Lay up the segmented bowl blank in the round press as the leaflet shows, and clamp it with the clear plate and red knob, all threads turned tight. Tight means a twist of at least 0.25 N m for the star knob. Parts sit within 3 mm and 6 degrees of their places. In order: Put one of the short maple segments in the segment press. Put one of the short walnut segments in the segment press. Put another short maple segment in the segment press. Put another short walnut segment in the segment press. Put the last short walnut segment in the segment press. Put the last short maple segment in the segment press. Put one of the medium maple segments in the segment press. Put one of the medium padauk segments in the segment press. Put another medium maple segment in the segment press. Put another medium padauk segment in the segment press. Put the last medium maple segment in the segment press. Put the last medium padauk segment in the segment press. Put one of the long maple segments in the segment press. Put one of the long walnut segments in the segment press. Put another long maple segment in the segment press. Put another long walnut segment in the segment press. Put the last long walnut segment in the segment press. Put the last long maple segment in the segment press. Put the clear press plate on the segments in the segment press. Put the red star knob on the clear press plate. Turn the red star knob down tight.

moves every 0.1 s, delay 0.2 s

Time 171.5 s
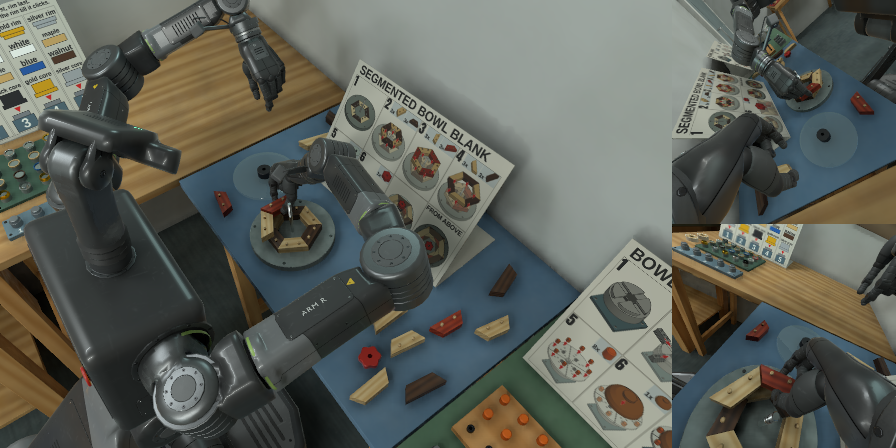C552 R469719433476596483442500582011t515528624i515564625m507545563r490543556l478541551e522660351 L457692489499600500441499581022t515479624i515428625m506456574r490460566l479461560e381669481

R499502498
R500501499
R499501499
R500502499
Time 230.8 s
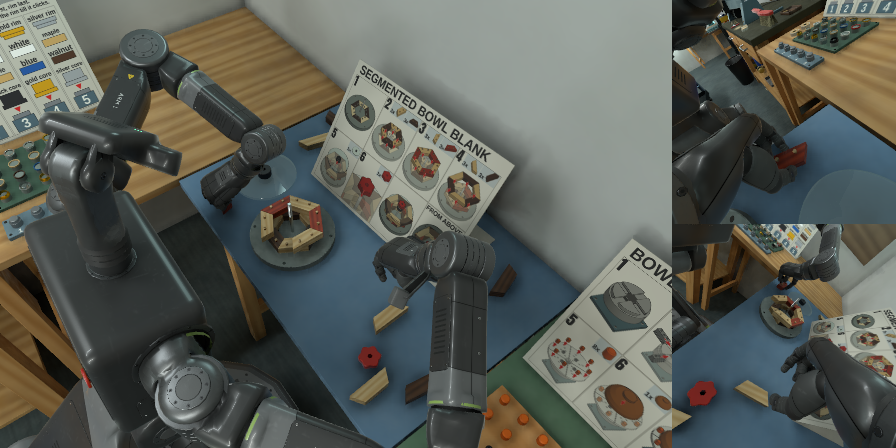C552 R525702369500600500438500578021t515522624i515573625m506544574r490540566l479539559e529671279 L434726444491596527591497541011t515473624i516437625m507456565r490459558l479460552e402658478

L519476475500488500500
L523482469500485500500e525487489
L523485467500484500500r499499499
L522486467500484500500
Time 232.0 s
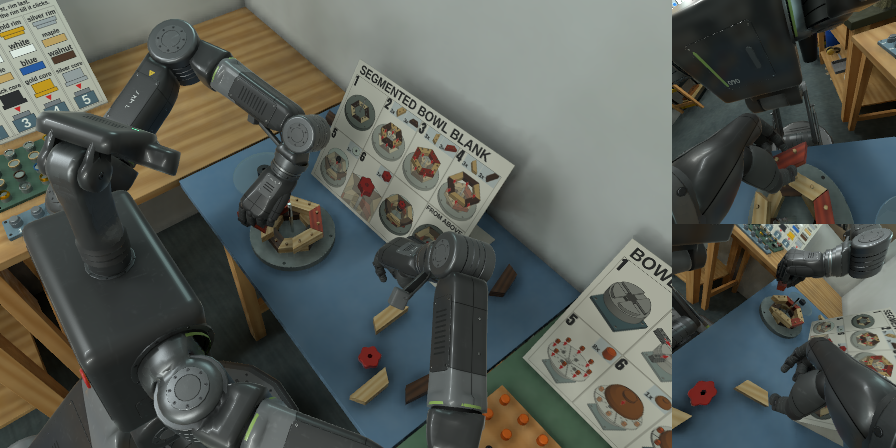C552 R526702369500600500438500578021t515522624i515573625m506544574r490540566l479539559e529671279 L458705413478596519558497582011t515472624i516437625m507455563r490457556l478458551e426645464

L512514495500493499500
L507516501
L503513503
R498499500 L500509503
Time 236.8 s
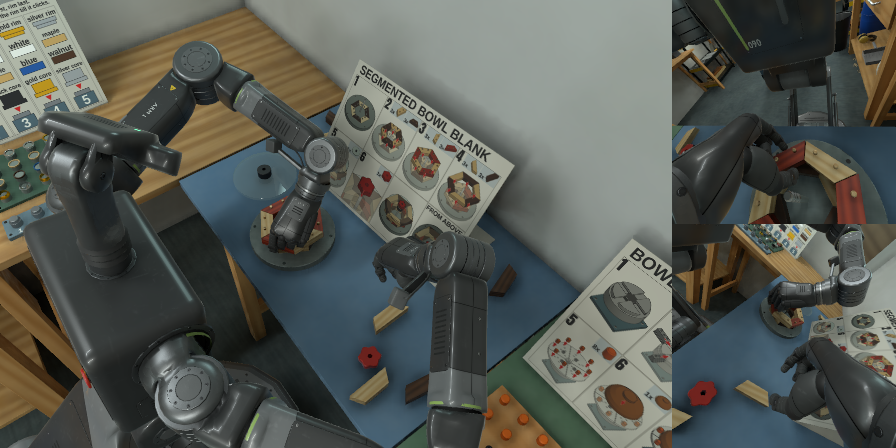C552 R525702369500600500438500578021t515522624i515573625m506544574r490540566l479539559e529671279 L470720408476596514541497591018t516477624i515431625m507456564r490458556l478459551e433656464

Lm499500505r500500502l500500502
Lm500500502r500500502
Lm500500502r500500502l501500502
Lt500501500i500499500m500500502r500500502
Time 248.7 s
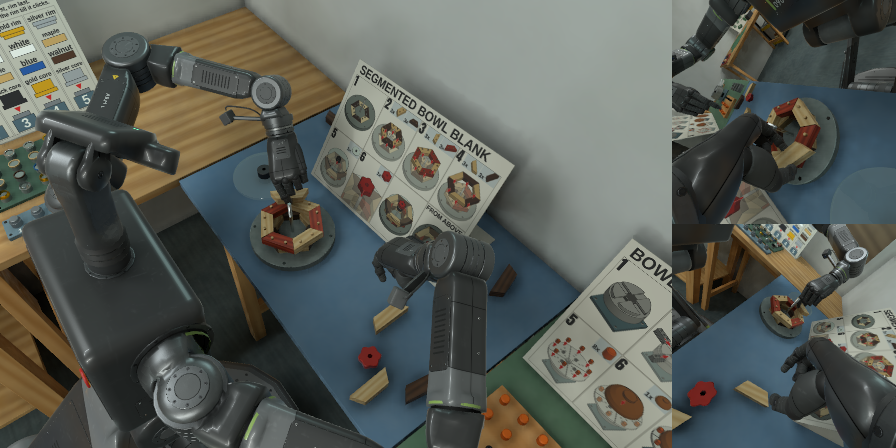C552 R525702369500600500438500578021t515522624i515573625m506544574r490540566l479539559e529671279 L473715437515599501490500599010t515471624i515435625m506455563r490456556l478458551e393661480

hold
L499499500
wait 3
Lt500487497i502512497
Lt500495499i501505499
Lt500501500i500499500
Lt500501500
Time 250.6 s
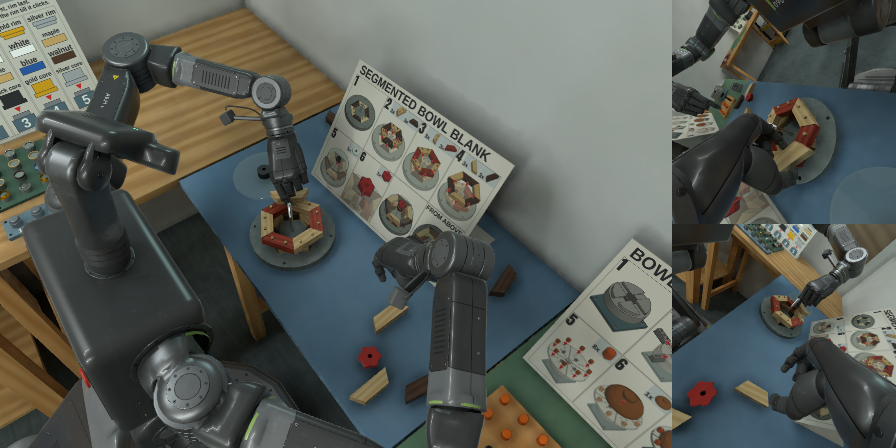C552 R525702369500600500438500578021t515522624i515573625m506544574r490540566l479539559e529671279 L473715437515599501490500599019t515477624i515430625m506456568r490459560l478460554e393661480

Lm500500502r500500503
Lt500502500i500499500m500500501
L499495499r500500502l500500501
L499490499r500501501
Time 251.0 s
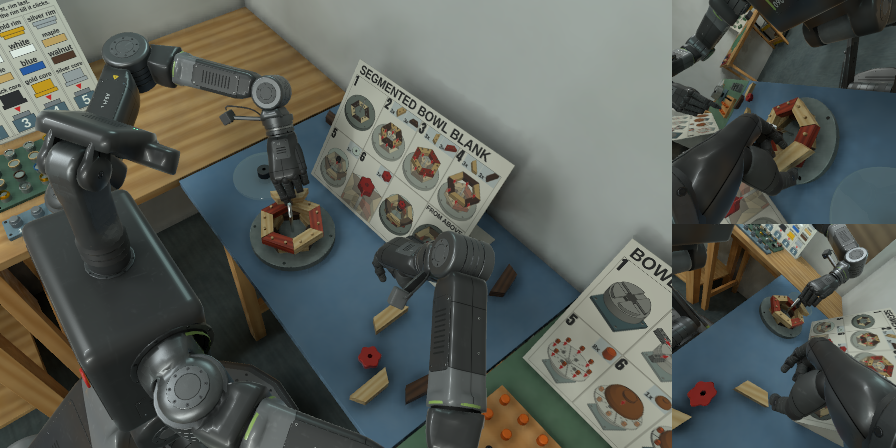C552 R525702369500600500438500578021t515522624i515573625m506544574r490540566l479539559e529671279 L473715437515599501490500599019t515477624i515429625m506457573r490459564l479461559e393661480

L499482501r500501501
L499475504
L499467511500499500500
L498463518500496501500e494486497
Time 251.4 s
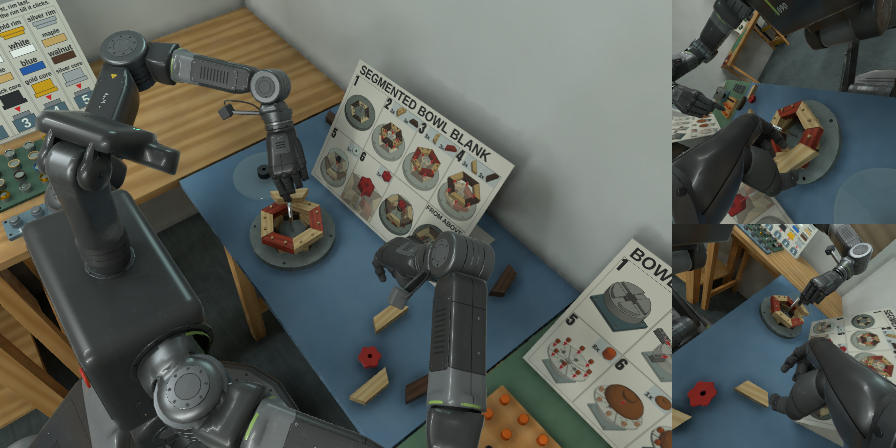C552 R525702369500600500438500578021t515522624i515573625m506544574r490540566l479539559e529671279 L473710437515599501490500599021t515479624i515428625m506457574r490460566l479461560e393660479

L497471523500492502500
L496485523500487503500
L497495522499484504500
L497498522499483504500
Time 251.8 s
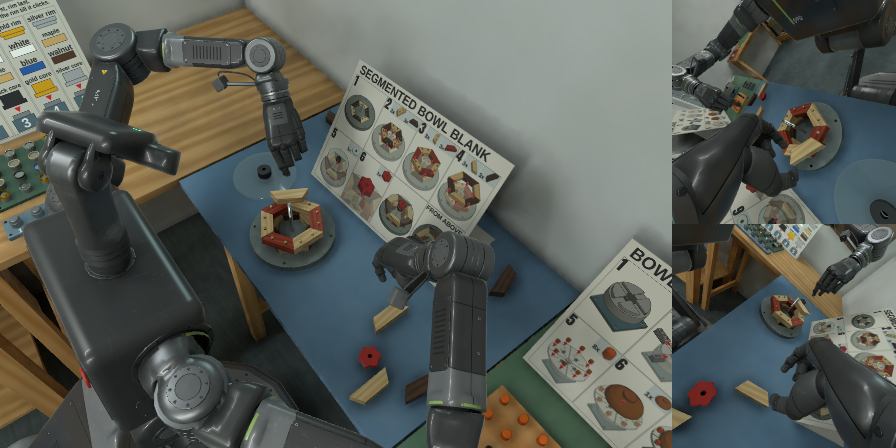C552 R525702369500600500438500578021t515522624i515573625m506544574r490540566l479539559e529671279 L473698445513599502482500598021t515479624i515428625m506457574r490460566l479461560e390655479

L497499521499484504500
L497499520499484503500
L497499520499483503500e489497499
L497499520499483503500
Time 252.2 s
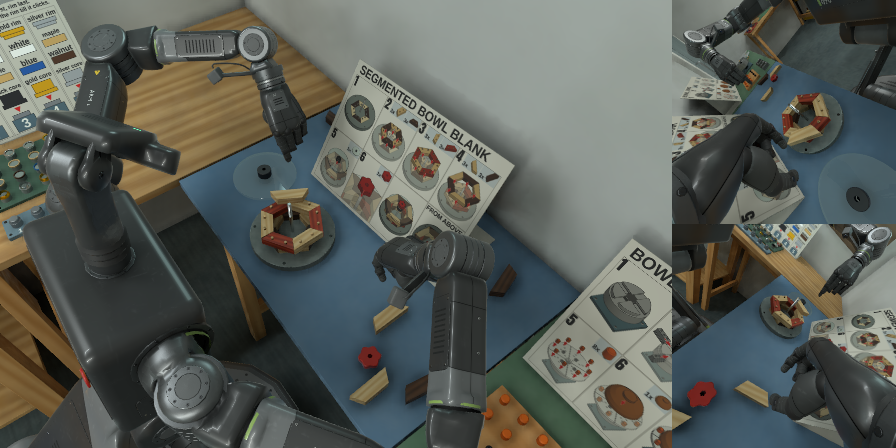C552 R525702369500600500438500578021t515522624i515573625m506544574r490540566l479539559e529671279 L471697454506600502459500591021t515479624i515428625m506457574r490460566l479461560e385656479

L497498521499484503500
L497499521498484503500
L497499521498484503500
L497499521498484503500
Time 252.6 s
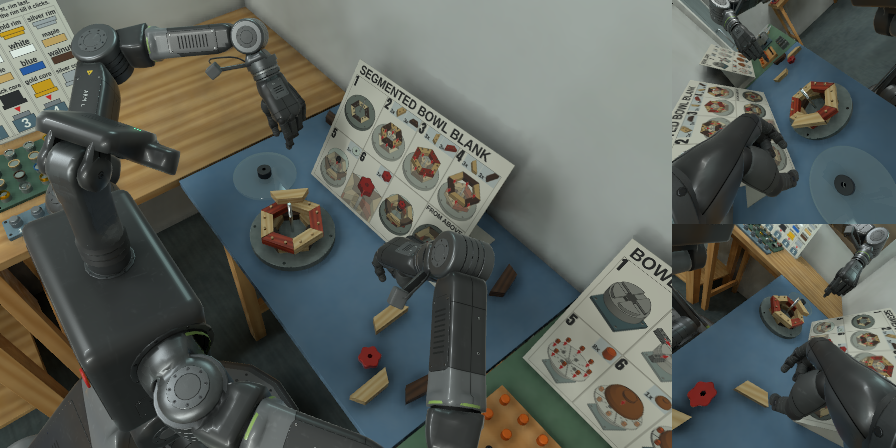C552 R525702369500600500438500578021t515522624i515573625m506544574r490540566l479539559e529671279 L470697463501600501438500579021t515479624i515428625m506457574r490460566l479461560e381655478

L496499521498484502500
L495499522497483502500
L495498522497483502500e492499499
L497498521497484502500
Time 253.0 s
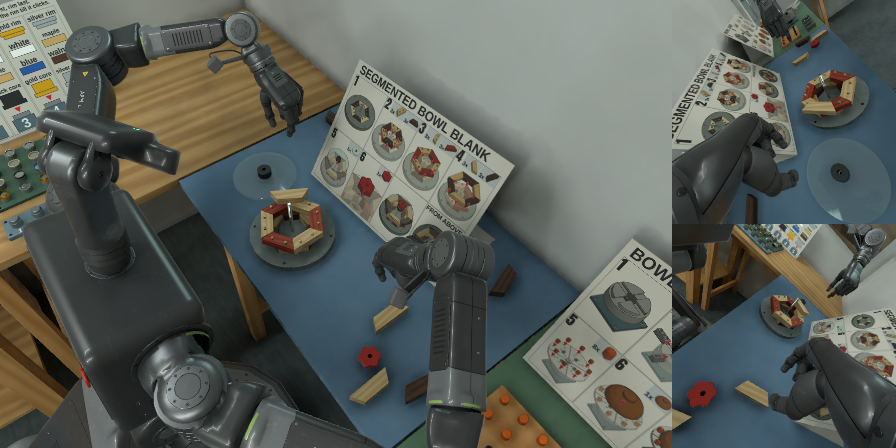C552 R525702369500600500438500578021t515522624i515573625m506544574r490540566l479539559e529671279 L468698473498600497421500562021t515479624i515428625m506457574r490460566l479461560e378656478

L497498521497484502500
L497500521497483502500
L498499520497483501500
L500500520497484501500
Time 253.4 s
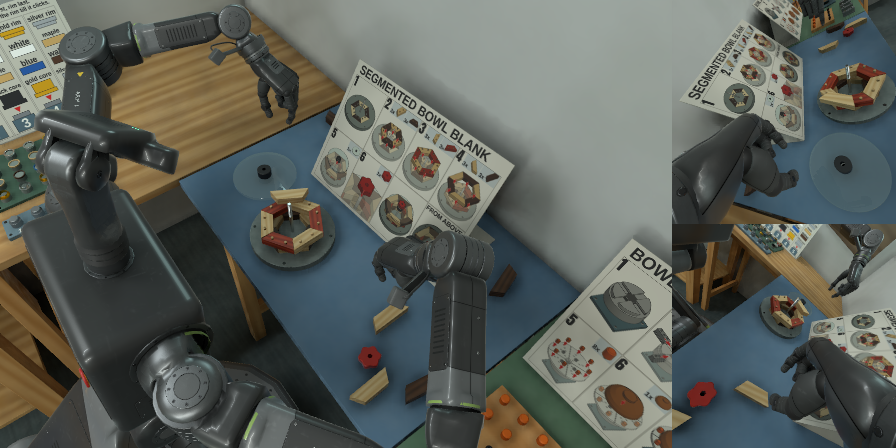C552 R525702369500600500438500578021t515522624i515573625m506544574r490540566l479539559e529671279 L467697482496600491409500541021t515479624i515428625m506457574r490460566l479461560e374657478

L503502519497484501500
L507504518497484501500e504497500
L513504517497484501500
L518504516497483500500
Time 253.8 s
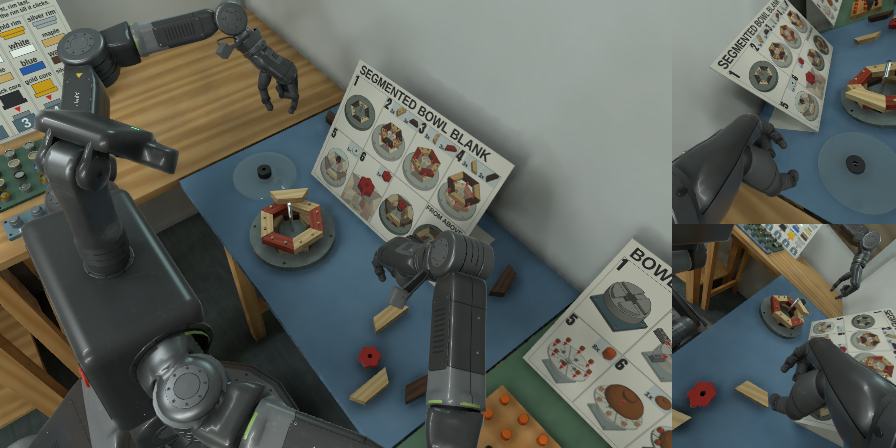C552 R525702370500600500438500578021t515522624i515573625m506544574r490540566l479539559e529671279 L468698490497599485402500518021t515479624i515428625m506457574r490460566l479461560e373657478

L520507515497483500500
L521507515497484499500
L521508515496484499500e517497500
L521508515496483499500
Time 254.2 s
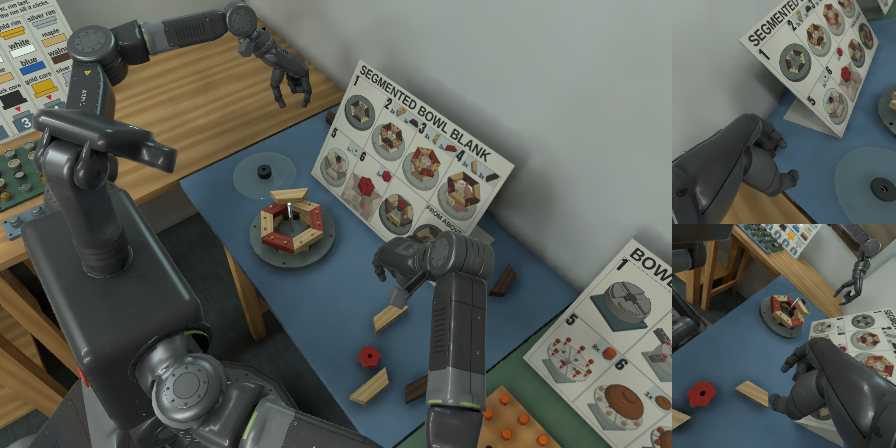C552 R525702370500600500438500578021t515522624i515573625m506544574r490540566l479539559e529671279 L475701497500598480400499494021t515479624i515428625m506457574r490460566l479461560e378656478

L520506515497483499500
L520505515497484499500
L520507516497484499500
L521508516497484498500
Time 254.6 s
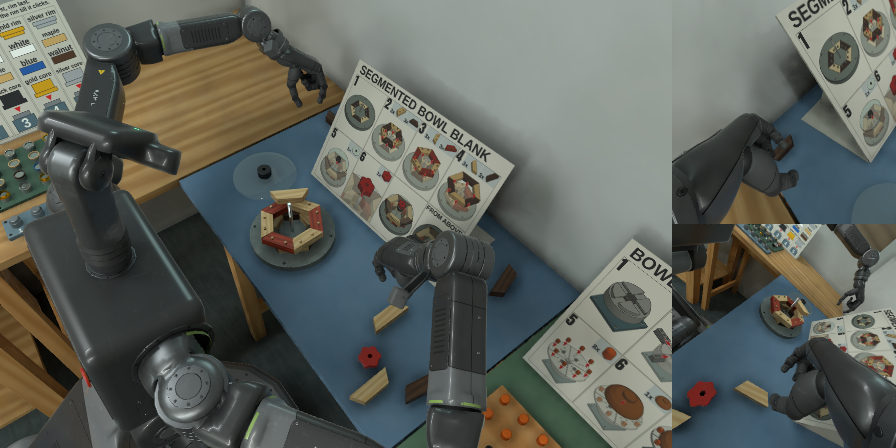C552 R525702370500600500438500578021t515522624i515573625m506544574r490540566l479539559e529671279 L483704503506597475404499473021t515479624i515428625m506457574r490460566l479461560e385655479

L521509515497483498500
L520509514498484498500e520498497
L516513512499487498500
L512517509499490498500
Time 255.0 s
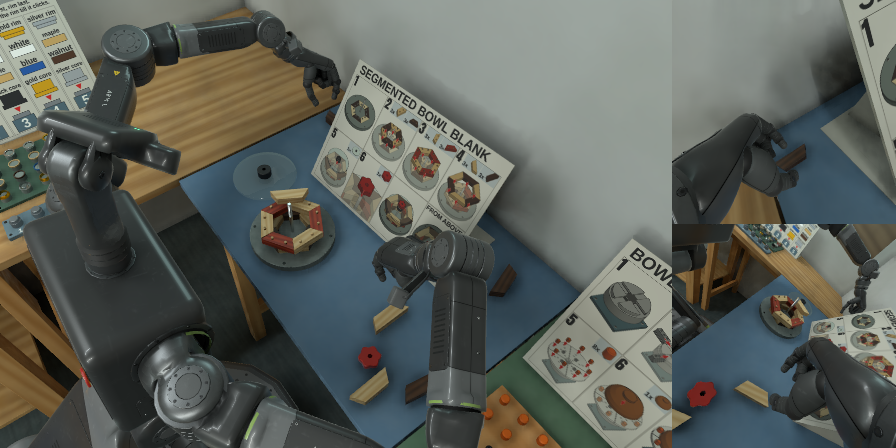C552 R525702370500600500438500578021t515522624i515573625m506544574r490540566l479539559e529671279 L493708510514595473413499451021t515479624i515428625m506457574r490460566l479461560e394656478

L507522505499494499500
L503522502500497499500
L501516500
L500510500500499500500
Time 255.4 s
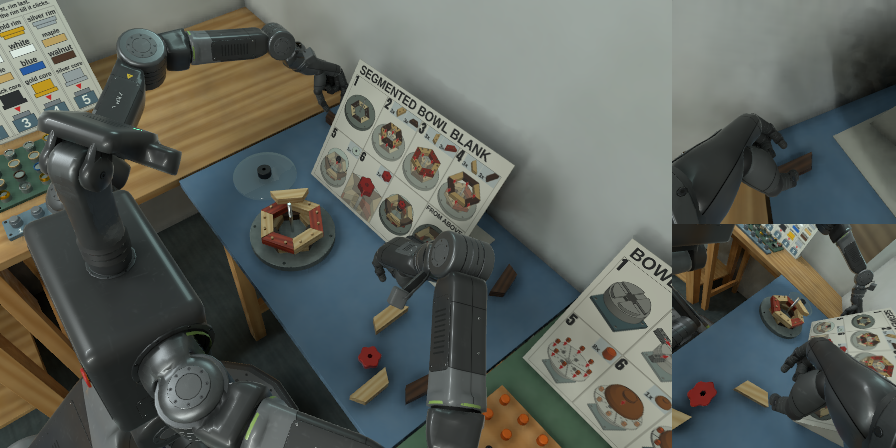C552 R525702369500600500438500578021t515522624i515573625m506544574r490540566l479539559e529671279 L499717514520594473421499438021t515479624i515428625m506457574r490460566l479461560e400658478

L499505500e501508501
hold
L499499499
hold
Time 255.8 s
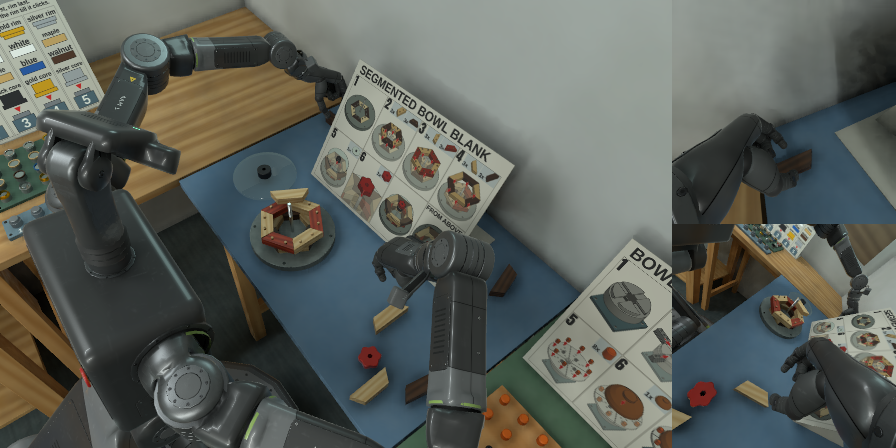C552 R525702369500600500438500578021t515522624i515573625m506544574r490540566l479539559e529671279 L499721515521594473422500437021t515479624i515428625m506457574r490460566l479461560e400661479

hold
hold
L499501498
L499505498500501499500
L498511498
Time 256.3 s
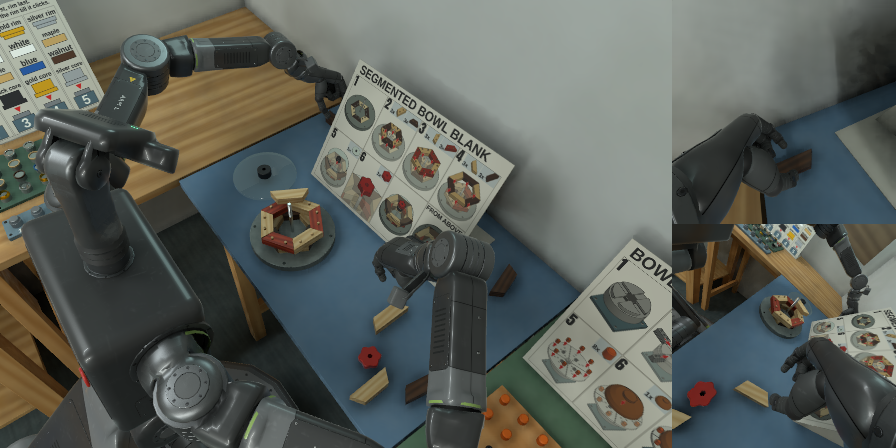C552 R525702369500600500438500578021t515522624i515573625m506544574r490540566l479539559e529671279 L499721514521594473422500437021t515479624i515428625m506457574r490460566l479461560e400662479

L499514499
L500512499
L500509500
L499506499
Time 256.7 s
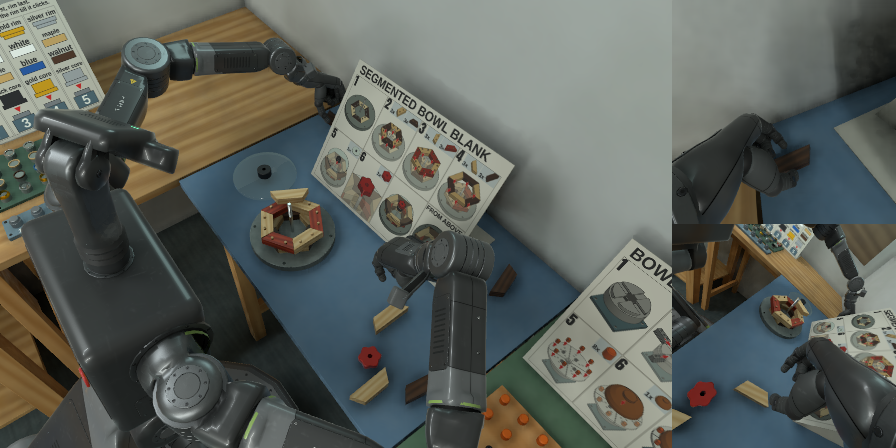C552 R525702369500600500438500578021t515522624i515573625m506544574r490540566l479539559e529671279 L499725514521594473421500438021t515479624i515428625m506457574r490460566l479461560e400664479

L499503499
L499501499
hold
hold
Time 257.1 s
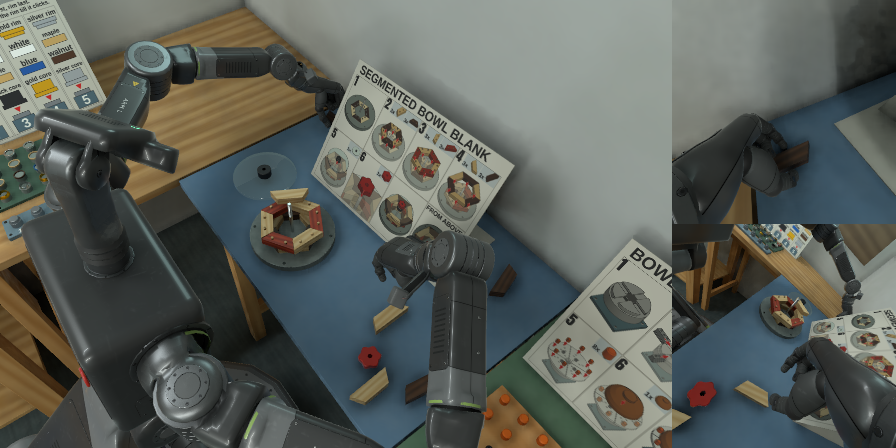C552 R525702369500600500438500578021t515522624i515573625m506544574r490540566l479539559e529671279 L499729514521594473421500438021t515479624i515428625m506457574r490460566l479461560e400666479

hold
Lt500495500i500504500
hold
Li500504500
Lt500496500i500505500
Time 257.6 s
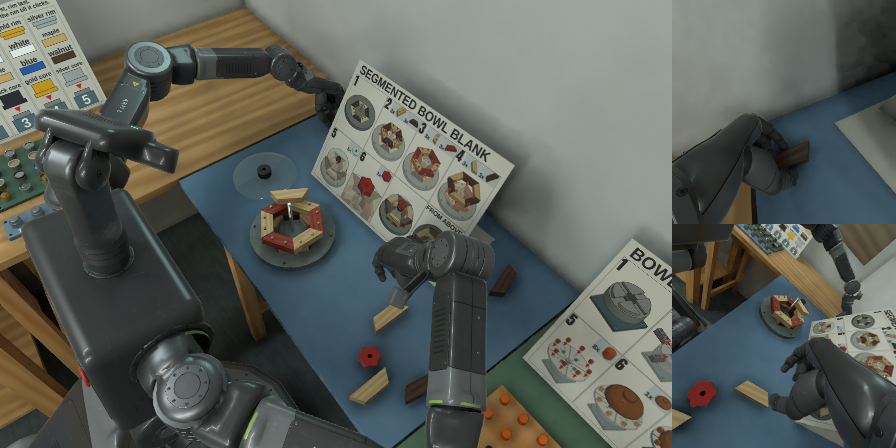C552 R525702369500600500438500578021t515522624i515573625m506544574r490540566l479539559e529671279 L499729514521594473421500438018t515477624i515430625m506457574r490460566l479461560e400666479

hold
Lt500496500i500505500
Lt500498499i500503499
Lt501493498i501508498m500500498r500500499l500499499
Lt501487496i502513495m500500497r500500497l501500497
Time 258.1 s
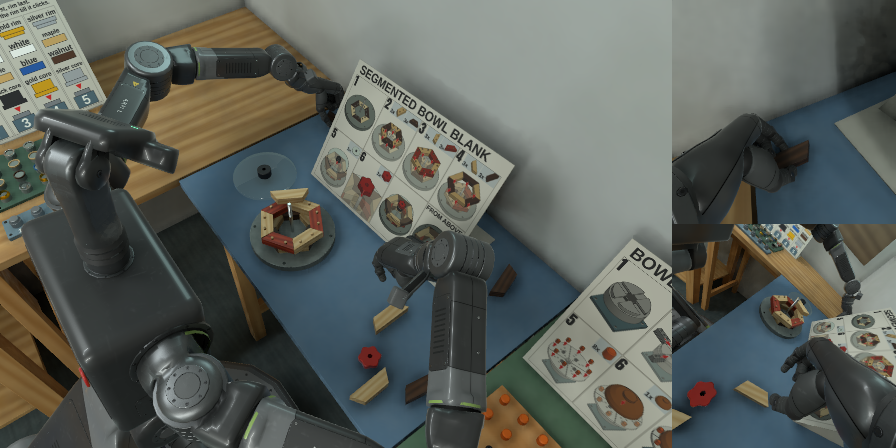C552 R525702369500600500438500578021t515522624i515573625m506544574r490540566l479539559e529671279 L499729514521594473421500438012t515472624i515434626m506457574r490460566l479461560e400666479

Lt501485496i502514496m500500497l501500497
Lt501485496i502514496m500500497r500500497l501500497
Lm500500497r500500497l500500497
Lm500500497r500500497
